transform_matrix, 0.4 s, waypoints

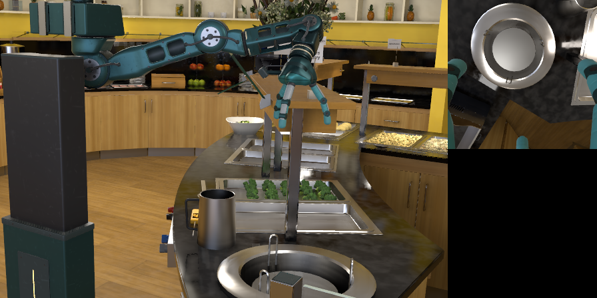R 248 -542 1339, 0 0 -100, 100 0 0, 148, tips 0 -84 153, 73 42 153, -73 42 153. Camera -1107 -1103 1568, 85 49 -21, 50 -86 3
matrix: 0.000 1.000 0.000 0.248 1.000 0.000 0.001 -0.542 0.001 0.000 -1.000 1.339; gripper: 0.148; thumb: 0.000 -0.084 0.153; index: 0.073 0.042 0.153; middle: -0.073 0.042 0.153

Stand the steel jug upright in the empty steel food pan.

matrix: -0.062 0.998 0.000 0.251 0.998 0.062 0.001 -0.549 0.001 0.000 -1.000 1.329
